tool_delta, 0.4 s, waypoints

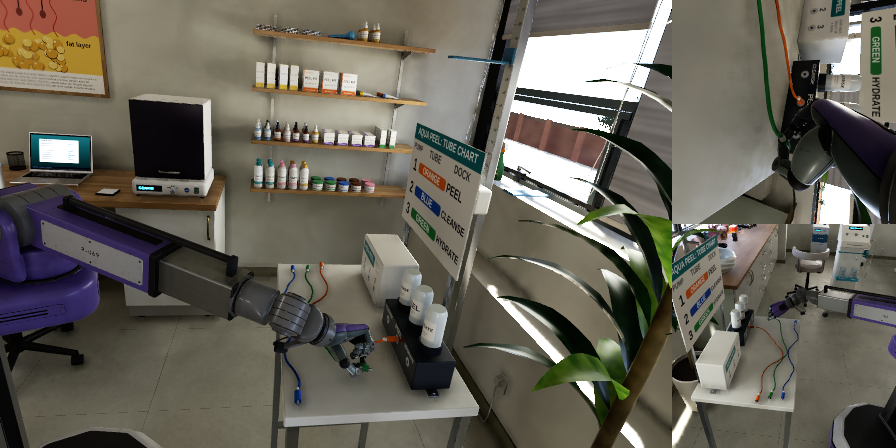R 120 600 690, 63 71 -32, 46 0 89, 0, tips 17 37 104, 19 59 104, 7 32 70, -8 29 64, -17 31 56. Base. Camera 1523, 3 37 93, 100 -9 0

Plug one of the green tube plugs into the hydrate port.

R486540521460501459500t503520487i503483488m500500500r499501499l500500501 B500500500
